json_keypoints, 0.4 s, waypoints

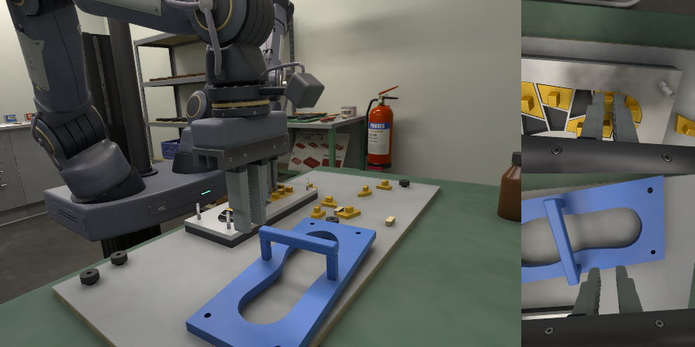R 589 -216 119, 1 0 -100, 0 -100 0, 17. L 392 71 48, 0 0 -100, 1 100 0, 9. Base. Camera 831 -477 266, -62 74 -25, 77 63 -6
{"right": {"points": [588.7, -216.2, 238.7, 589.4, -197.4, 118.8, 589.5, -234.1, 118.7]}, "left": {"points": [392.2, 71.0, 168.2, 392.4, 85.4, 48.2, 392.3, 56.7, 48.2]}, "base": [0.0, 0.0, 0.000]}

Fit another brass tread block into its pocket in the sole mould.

{"right": {"points": [588.5, -216.0, 238.5, 589.3, -197.3, 118.6, 589.3, -234.0, 118.5]}, "left": {"points": [392.2, 71.3, 167.7, 392.5, 91.1, 47.7, 392.3, 51.6, 47.7]}}
